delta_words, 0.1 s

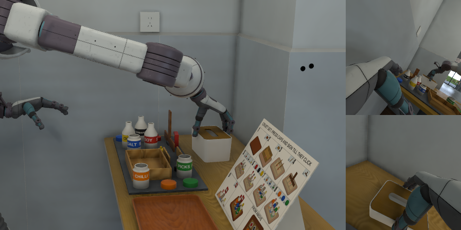R 166 561 1924, -3 99 11, 97 0 25, 110, tips 21 -7 153, 33 122 155, 9 123 154. L -477 532 1982, 85 38 -37, -49 29 -82, 119, tips 21 14 152, 30 -130 154, 6 -130 154. Base. Camera 672, 1 25 97, 100 -2 0

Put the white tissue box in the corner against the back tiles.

R right 4 up 26 away 34 cw 1 close 15t500515502i499494501m500492500 L right 0i500500500m500500500 B500500500
